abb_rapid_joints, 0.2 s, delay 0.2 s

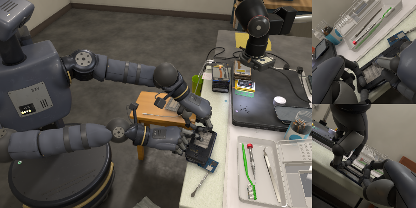R joints 93 -20 -91 53 -124 23 -131, 571 376 -1, 22 54 -81, 54 63 56, 0, tips 33 78 94, 28 101 124, 5 40 64, -10 38 59, -22 37 54. L joints 57 60 -24 106 40 -107 51, 544 448 10, 7 6 -100, -79 -60 -9, 0, tips 17 -35 106, 21 -55 107, 7 -45 62, -11 -43 55, -22 -42 50. Torso joints 302. Camera 960 58 624, -65 36 -66, 50 86 -2
T_ROB_R: MoveAbsJ [93.0,-20.1,-91.5,52.7,-123.8,22.8,-130.9], vmax, fine, tool0;
T_ROB_R: g_MoveTo 0.0;
T_ROB_R: Set_thumb [32.8,77.6,94.4];
T_ROB_R: Set_index [27.6,101.2,124.2];
T_ROB_R: Set_middle [5.4,40.3,64.1];
T_ROB_R: Set_ring [-9.8,37.8,58.7];
T_ROB_R: Set_little [-21.7,37.2,54.4];
T_ROB_L: MoveAbsJ [57.0,59.9,-24.5,106.3,40.3,-107.0,50.9], vmax, fine, tool0;
T_ROB_L: g_MoveTo 0.3;
T_ROB_L: Set_thumb [17.5,-34.5,106.2];
T_ROB_L: Set_index [20.7,-54.9,107.4];
T_ROB_L: Set_middle [6.6,-44.7,62.1];
T_ROB_L: Set_ring [-10.5,-43.3,55.2];
T_ROB_L: Set_little [-22.3,-41.6,50.3];
Set_torso [302.2];

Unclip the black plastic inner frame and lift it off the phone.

T_ROB_R: MoveAbsJ [97.5,-10.5,-88.6,71.3,-130.6,31.1,-120.0], vmax, fine, tool0;
T_ROB_R: Set_thumb [33.0,77.7,95.1];
T_ROB_R: Set_index [28.6,109.1,121.1];
T_ROB_R: Set_middle [5.4,39.7,64.1];
T_ROB_R: Set_ring [-9.8,37.9,58.6];
T_ROB_R: Set_little [-21.9,37.3,54.9];
T_ROB_L: MoveAbsJ [63.5,59.5,-27.0,104.2,41.7,-109.6,49.3], vmax, fine, tool0;
T_ROB_L: g_MoveTo 0.0;
T_ROB_L: Set_thumb [18.1,-43.0,102.7];
T_ROB_L: Set_index [20.9,-44.7,100.1];
T_ROB_L: Set_middle [6.6,-44.8,62.0];
T_ROB_L: Set_ring [-10.8,-43.5,54.9];
T_ROB_L: Set_little [-21.9,-41.5,50.3];
